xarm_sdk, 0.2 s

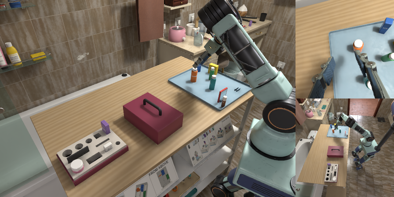R 446 -432 172, 50 -11 -86, -25 -97 -2, 54. Base. Camera 126 610 706, 44 -67 -60, -85 -53 -3
arm.set_servo_cartesian([446.2, -431.9, 172.3, -178.9, -30.8, -14.9])
arm.set_gripper_position(332)
base.move(0.0, 0.0, 0.0)

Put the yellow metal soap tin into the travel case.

arm.set_servo_cartesian([437.0, -484.3, 168.7, -179.4, -31.8, -14.6])
